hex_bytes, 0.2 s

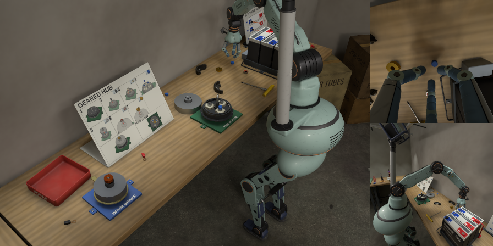R 265 1067 1934, 1 100 0, 99 -1 16, 28, tips 0 -22 146, 19 11 147, -19 11 147. Base. Camera 1133, -1 63 77, 100 1 0

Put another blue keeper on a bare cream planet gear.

7FD7F9825800800800CD4800800800800800800800800800800800800
